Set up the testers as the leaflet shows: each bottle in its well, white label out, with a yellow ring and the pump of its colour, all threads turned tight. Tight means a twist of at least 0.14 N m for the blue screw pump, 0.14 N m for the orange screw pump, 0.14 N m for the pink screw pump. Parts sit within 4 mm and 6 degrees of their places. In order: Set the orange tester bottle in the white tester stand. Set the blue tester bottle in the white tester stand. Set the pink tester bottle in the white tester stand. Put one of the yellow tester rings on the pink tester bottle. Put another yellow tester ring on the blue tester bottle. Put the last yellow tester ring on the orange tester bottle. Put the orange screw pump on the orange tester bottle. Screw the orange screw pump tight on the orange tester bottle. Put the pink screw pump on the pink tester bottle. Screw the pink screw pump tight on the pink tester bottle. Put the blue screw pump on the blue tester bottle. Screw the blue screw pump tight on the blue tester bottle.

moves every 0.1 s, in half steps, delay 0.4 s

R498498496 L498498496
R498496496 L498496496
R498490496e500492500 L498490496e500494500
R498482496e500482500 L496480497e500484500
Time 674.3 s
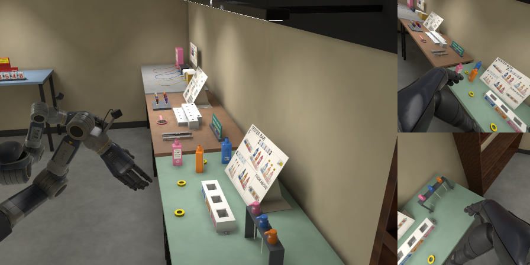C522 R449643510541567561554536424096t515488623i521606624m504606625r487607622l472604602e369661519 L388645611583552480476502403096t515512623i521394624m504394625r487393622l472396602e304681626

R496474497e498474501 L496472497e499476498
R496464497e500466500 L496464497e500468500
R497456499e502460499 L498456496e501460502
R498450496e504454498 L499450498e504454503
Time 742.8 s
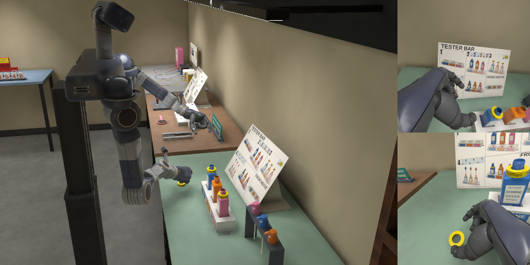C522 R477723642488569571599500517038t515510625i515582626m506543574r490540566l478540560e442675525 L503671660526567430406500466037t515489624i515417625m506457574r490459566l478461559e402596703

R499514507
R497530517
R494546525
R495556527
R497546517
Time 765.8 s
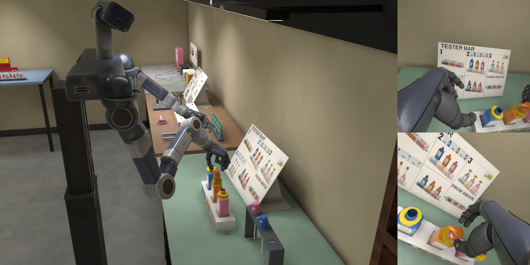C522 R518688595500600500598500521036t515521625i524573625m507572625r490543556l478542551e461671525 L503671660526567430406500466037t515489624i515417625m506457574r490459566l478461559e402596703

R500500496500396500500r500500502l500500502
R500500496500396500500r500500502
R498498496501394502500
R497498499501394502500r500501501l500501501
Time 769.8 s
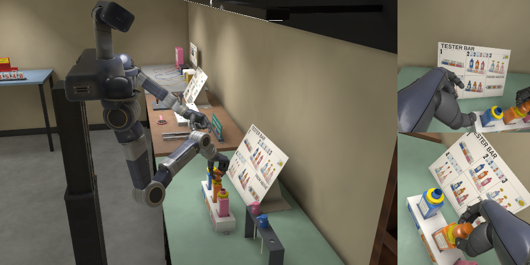C522 R518697595500600500581500558024t514527624i524565625m506566625r490542556l478542551e453673521 L503671660526567430406500466037t515489624i515417625m506457574r490459566l478461559e402596703

R497500499497558499500t505526491i498487496e539480541
R497500499500532500500
Rt505524492i498488496m499489496
hold
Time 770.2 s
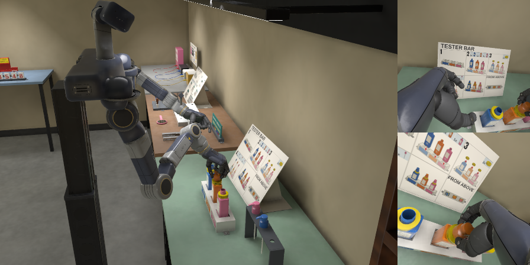C522 R518697595500600501599500487023t514527624i524565625m507566625r490543556l478542551e461670530 L503671660526567430406500466037t515489624i515417625m506457574r490459566l478461559e402596703

hold
Rt504518495i498492497m500492497
R499496498498496501500t501506499i499497499m500497499
R499474498500486500500t500499500i500501500m500501500
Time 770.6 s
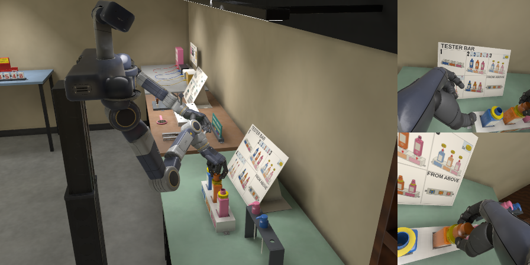C522 R518697596501600501592499460023t514527624i525565625m506566625r490543556l478542551e466668535 L503671660526567430406500466037t515489624i515417625m506457574r490459566l478461559e402596703

R499452498500470500500t500498500i500502500m500502500
R498454496500440500500t500498500i500503500m500503500
R497472495500414500500t500497500i500504500m500504500
R497488495500402500500t500489500i500511500m500512500r500500503l500498503
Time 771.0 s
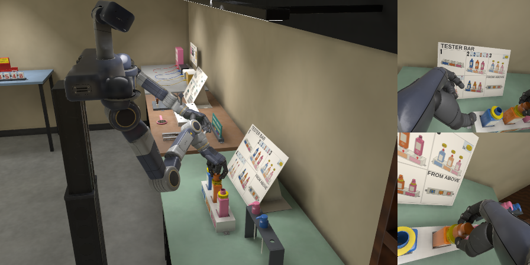C522 R518697596500600500592500461024t514527624i524566625m506566625r490543556l478542551e466668535 L503671660526567430406500466037t515489624i515417625m506457574r490459566l478461559e402596703

R500496496500396500500t500489500i500511500r500499504l500499503e471510452
R501500497502394499500t501491500r500498507l501498506
R499500498503396501500i499504500r500499504l501499504
R499500498501396502500r500501504l500500503
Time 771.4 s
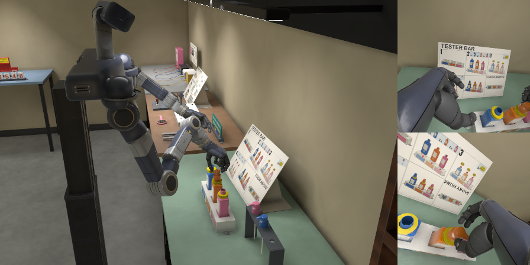C522 R518689596500600499600500503031t514524624i524569625m506570625r490543556l478542551e463670528 L503671660526567430406500466037t515489624i515417625m506457574r490459566l478461559e402596703

R501500497500396500500r500500502l500500502
R500500496500396500500r500500502
R498500496501394502500
R496498497501394502500r500499501l501500501
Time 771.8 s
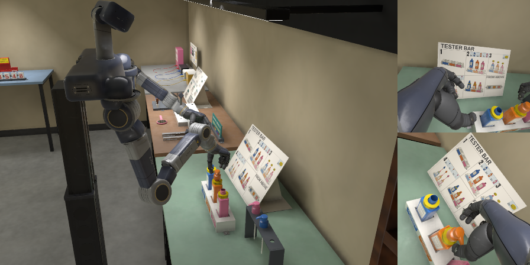C522 R518688595500600499568500573052t515513624i524580625m506580625r490541562l479540556e459671519 L503671660526567430406500466037t515489624i515417625m506457574r490459566l478461559e402596703

R498498496501396502500r500499501
R499498498499396503500
R497498499499394503500r500500501l500499501
R497498499501394502500e566424566
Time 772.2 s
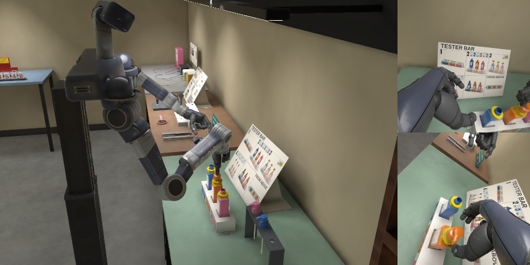C522 R518689595501600499495501600053t515512624i523581625m506580625r490541564l478540558e474663516 L503671660526567430406500466037t515489624i515417625m506457574r490459566l478461559e402596703

R499498498500400500500
R498496496500416500500
R496496497500436500500
R498498496500466500500
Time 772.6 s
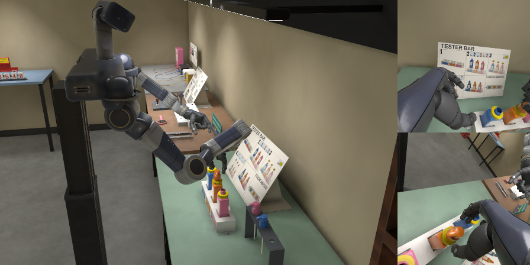C522 R518689595501600499425501566053t515512624i523581625m506580625r490540566l479539559e492649524 L503671660526567430406500466037t515489624i515417625m506457574r490459566l478461559e402596703

R498500496500490500500
hold
hold
hold
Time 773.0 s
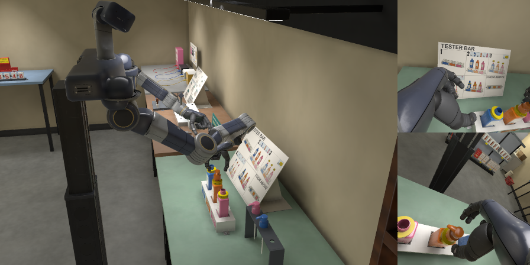C522 R518688596500600500400500508054t515512624i523581625m506580625r490540566l479539560e499637538 L503671660526567430406500466037t515489624i515417625m506457574r490459566l478461559e402596703

hold
R496516497t500509500i500492500m500492500
R498532496t500512500i500488500m500489500
R498538496t500512500i500488500m500489500
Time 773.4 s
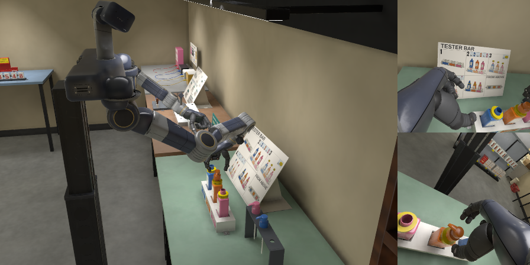C522 R518688595500600500400500504054t515512624i523581625m506580625r490540566l479539560e499637539 L503671660526567430406500466037t515489624i515417625m506457574r490459566l478461559e402596703

R498534496502498499500t500510500i500490500m500490500
R498520496t500502500i500496500m500496500
R498506496500504500500t500498500i501500500
R499502498500528500500t501515496i499493498m500494498r500500499l500501499
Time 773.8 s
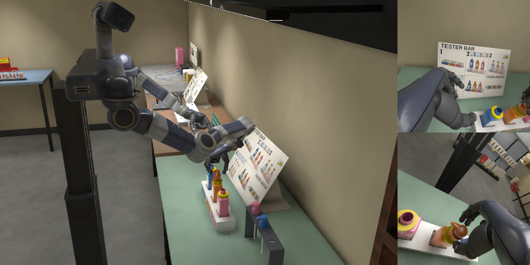C522 R518693595500600500400500504036t515521624i523572625m506572625r490540566l479539560e499638539 L503671660526567430406500466037t515489624i515417625m506457574r490459566l478461559e402596703

R498500496500554500500t504533488i498485495m500487494r500500497l501500497
R498500496502578499500t506543480i497478492m499481491e478544431
R498500496502594499500t505536484i497480493m499482492r500500497l501501497
R496498495500600500500t504532487i497481494m500483493r500500497l501500497
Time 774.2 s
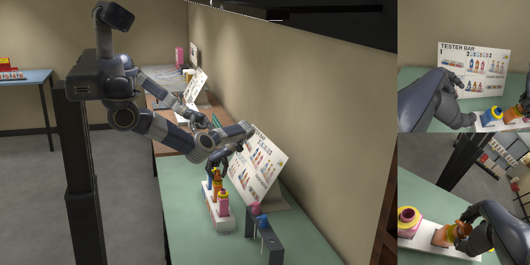C522 R518697595500600500400500507028t515524624i524567625m506567625r490540566l479539560e498639540 L503671660526567430406500466037t515489624i515417625m506457574r490459566l478461559e402596703

R496498497500600500500t505534485i497480493m500482492l501500498
R497500499500600500500t505533486m500483493r500500497l500500498
R497500499500602500500t504531488i497482494m500484494l500500498
R495500498502602499500t503527490i496484495m501486495r500501497l500500498
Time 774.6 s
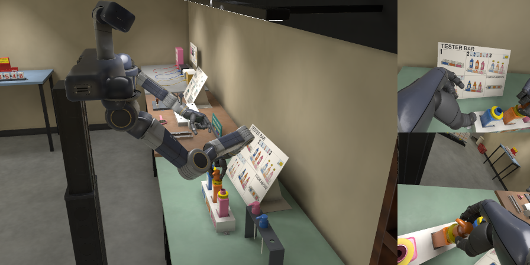C522 R519697595500600500423500564023t515529623i524567625m505566625r490540563l479540556e493648526 L503671660526567430406500466037t515489624i515417625m506457574r490459566l478461559e402596703

R495500498502600499500t503524492i496486496m500488496r500501497l500501498
R496500500500600500500t503522493i497487496m499489496
R497500499498600501500t503520494i498487497m499490496r499501498l500501499
R496500500498600501500t503519494i499488497l500501499
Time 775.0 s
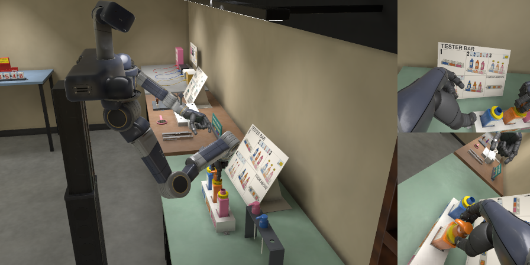C522 R518697595500600500489500599023t515528624i525566625m506566625r490540559l479539554e476662516 L503671660526567430406500466037t515489624i515417625m506457574r490459566l478461559e402596703

R496500500500600500500t503518495m500491497r500501499e474508521
R497500499500600500500i498489497r500502499l500501499
R497502499497600499500t503520494i498488496m500491496 L498498496
R497502499497602499500
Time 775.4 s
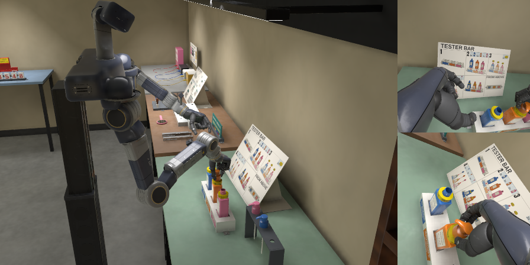C522 R518697595500600500561500579024t515527624i524567626m506566625r490541557l479541552e457672518 L503671660526567430406500466037t515489624i515417625m506457574r490459566l478461559e402596703

R498500501498598501500
R498500501498580501500t503524492i498487496m500490496
R497498499497558499500t503527491i497486496m500489496
R496498497498532501500t503527490i497486495m500488495
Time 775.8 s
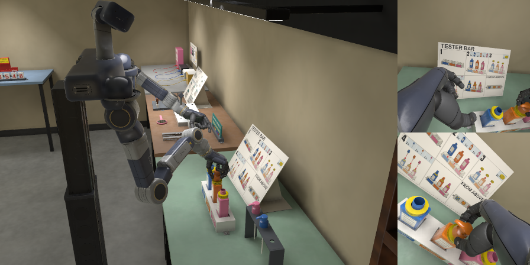C522 R518697595500600501599500515024t515527624i524566625m506565625r490543556l478542551e455672523 L503671660526567430406500466037t515489624i515417625m506457574r490459566l478461559e402596703

R497498499498510501500
Rt503526491
hold
Rt502520494i499489497m500491497
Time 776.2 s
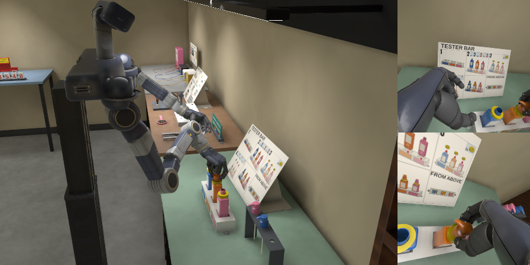C522 R518697596501600501593500462024t515527624i524566625m506565625r490543556l478542551e464669534 L503671660526567430406500466037t515489624i515417625m506457574r490459566l478461559e402596703

Rt501507498i500496499m500497499
R498496496500496500500t500499500i500501500m500501500
R498474496500486500500t500498500i499502500m500502500
R498454496500472500500t500497500i499503500m500503500
R498456496500444500500t500497500i500504500m500504500e497504466
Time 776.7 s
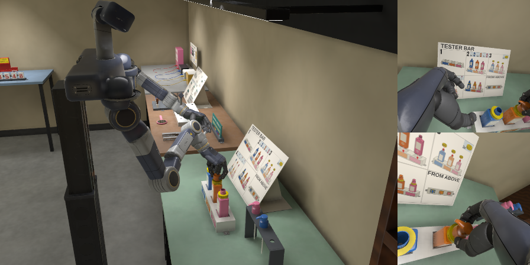C522 R518697596500600501592500461024t515527624i524566625m506565625r490543556l478542551e465668535 L503671660526567430406500466037t515489624i515417625m506457574r490459566l478461559e402596703

R498474496500418500500t500489500i500512500m500512500r500498504l500498504
R498488496500404500500t500489500m500512500l500499503
R498496496500400500500r500498507l501498506
R499498498500398500500m501503500r500500504
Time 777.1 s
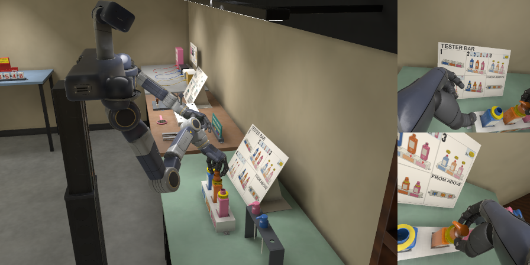C522 R518692596500600500596500471029t515524624i523569625m506568625r490543556l478542551e466668533 L503671660526567430406500466037t515489624i515417625m506457574r490459566l478461559e402596703

R499498498502398499500r500500504l500500503
R501498497502398499500r500500502l500500502e533486467
R500500496500398500500r500500502
R500500496501398502500r500500502
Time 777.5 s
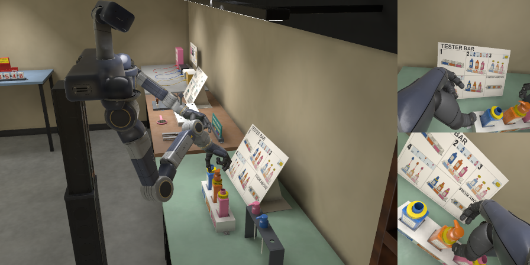C522 R518689595500600500592500538052t515514624i523580625m506580625r490541560l478540554e459671523 L503671660526567430406500466037t515489624i515417625m506457574r490459566l478461559e402596703

R498500496501398502500l501500501
R498500496501398502500r500499501
R499498498501398502500
R497498499501398502500
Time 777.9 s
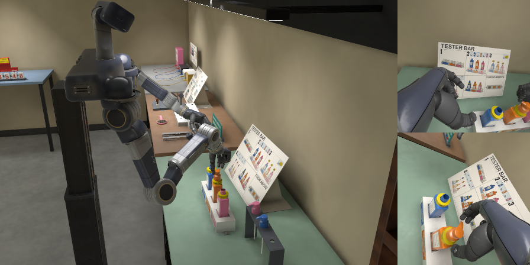C522 R518689595501600499539500592053t515512624i523581625m507581625r490541564l478539558e465668516 L503671660526567430406500466037t515489624i515417625m506457574r490459566l478461559e402596703

R497498499500398500500
R499498498500398500500
R499498498500402500500
R498498496500418500500
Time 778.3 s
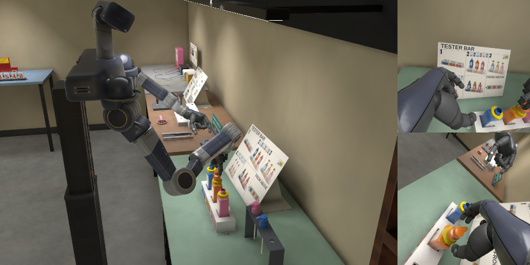C522 R518689595501600500464500593053t515512624i523581625m507581625r490540566l479539559e483657517 L503671660526567430406500466037t515489624i515417625m506457574r490459566l478461559e402596703

R498498496500440500500
R498498496500468500500
R498498496500488500500
Re503492501
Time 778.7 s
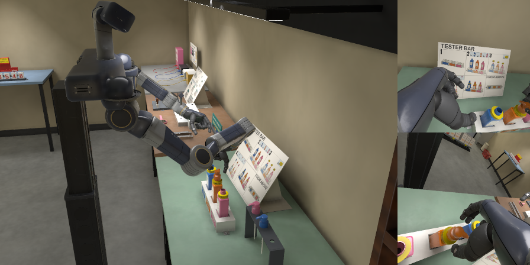C522 R519689595500600500409500542053t515512624i523581625m507581625r490540566l479539559e496644530 L503671660526567430406500466037t515489624i515417625m506457574r490459566l478461559e402596703

hold
hold
R497516499500502500500t500505500i500496500m500496500
R497534499t500513500i500488500m500488500
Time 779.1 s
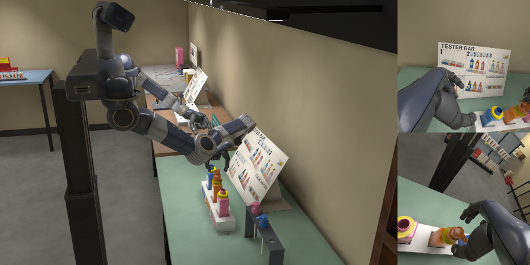C522 R519689595500600500401500514053t515512624i523581625m507581625r490540566l479539559e499639537 L503671660526567430406500466037t515489624i515417625m506457574r490459566l478461559e402596703

R496540497i500488500m500488500
R496536497t500511500i500488500m500488500
R498520496t500508500i500495500m500495500
R498506496500506500500t500499500i500496500m500499500
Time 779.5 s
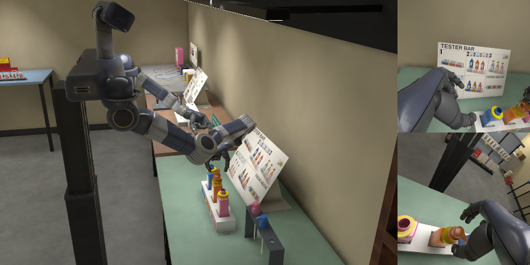C522 R519690596500600500401500514052t515513624i523580625m507580625r490540566l479539559e499638536 L503671660526567430406500466037t515489624i515417625m506457574r490459566l478461559e402596703

R498500496499528498500t501513496i499492498m499493497r500500499l500500499
R498502496499554498500t503529489i498485495m499485494r500500497l500500497
R498502496502576499500t505539482i497481492m499481491e474544435
R498500496502590499500t505533486i498483494m500484493r500500497
